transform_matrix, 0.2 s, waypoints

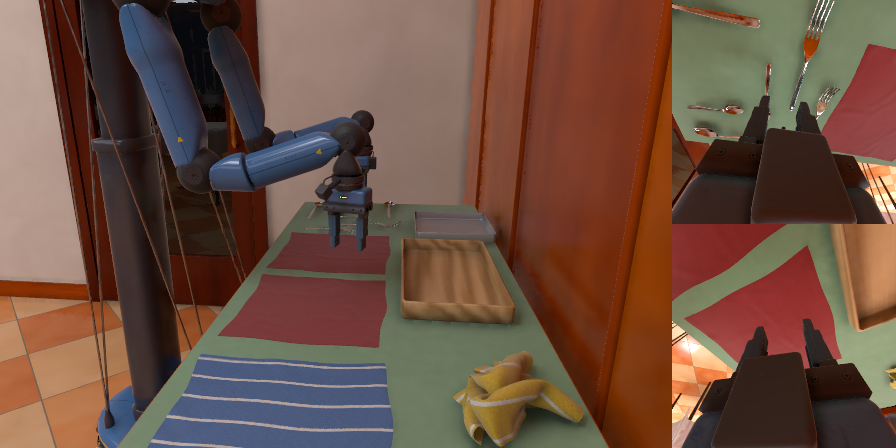R 478 -178 119, 0 1 -100, 96 -28 0, 52. L 459 362 106, 0 1 -100, 1 -100 -1, 40. Base. Camera 597 -1183 468, -14 95 -29, 99 14 -1
right matrix: 0.282 0.959 0.001 0.478 0.959 -0.282 0.006 -0.178 0.006 0.000 -1.000 0.119; gripper: 0.052
left matrix: 1.000 0.010 -0.001 0.459 0.010 -1.000 0.008 0.362 -0.001 -0.008 -1.000 0.106; gripper: 0.040
base: 0.000 0.000 0.000

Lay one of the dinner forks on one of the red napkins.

right matrix: 0.171 0.985 0.005 0.469 0.985 -0.171 -0.002 -0.201 -0.001 0.005 -1.000 0.113; gripper: 0.049
left matrix: 1.000 0.010 0.003 0.471 0.010 -1.000 0.001 0.346 0.003 -0.001 -1.000 0.085
